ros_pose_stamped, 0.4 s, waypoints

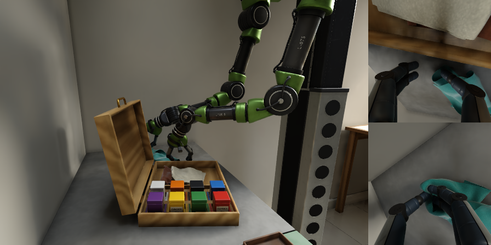R 650 -184 47, 39 -18 -90, -91 6 -41, 0, tips 0 -7 144, 12 5 146, -12 6 146. L 471 -28 22, -16 -25 -96, 99 -3 -16, 43, tips 0 31 145, 12 -30 147, -12 -30 147. Base. Camera 530 827 399, -8 -97 -22, -100 9 0
right_pose: {position: {x: 0.6496, y: -0.1836, z: 0.0472}, orientation: {x: -0.653, y: 0.724, z: -0.205, w: 0.086}}
right_gripper: {position: 0.0000}
right_thumb: {thumb_x: 0.0000, thumb_y: -0.0068, thumb_z: 0.1443}
right_index: {index_x: 0.0115, index_y: 0.0047, index_z: 0.1460}
right_middle: {middle_x: -0.0115, middle_y: 0.0065, middle_z: 0.1457}
left_pose: {position: {x: 0.4710, y: -0.0276, z: 0.0223}, orientation: {x: 0.703, y: 0.695, z: -0.144, w: 0.032}}
left_gripper: {position: 0.0433}
left_thumb: {thumb_x: 0.0000, thumb_y: 0.0307, thumb_z: 0.1454}
left_index: {index_x: 0.0115, index_y: -0.0296, index_z: 0.1471}
left_middle: {middle_x: -0.0115, middle_y: -0.0297, middle_z: 0.1468}
base: {forward: 0.0000, left: 0.0000, turn_left: 0.000}

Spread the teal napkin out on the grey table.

right_pose: {position: {x: 0.6499, y: -0.1835, z: 0.0479}, orientation: {x: -0.653, y: 0.724, z: -0.205, w: 0.086}}
right_gripper: {position: 0.0078}
right_thumb: {thumb_x: 0.0000, thumb_y: -0.0138, thumb_z: 0.1453}
right_index: {index_x: 0.0115, index_y: 0.0117, index_z: 0.1463}
right_middle: {middle_x: -0.0115, middle_y: 0.0120, middle_z: 0.1461}
left_pose: {position: {x: 0.4700, y: -0.0263, z: 0.0185}, orientation: {x: 0.702, y: 0.696, z: -0.146, w: 0.027}}
left_gripper: {position: 0.0476}
left_thumb: {thumb_x: 0.0000, thumb_y: 0.0349, thumb_z: 0.1464}
left_index: {index_x: 0.0115, index_y: -0.0294, index_z: 0.1471}
left_middle: {middle_x: -0.0115, middle_y: -0.0295, middle_z: 0.1468}
base: {forward: -0.0002, left: 0.0000, turn_left: 0.000}
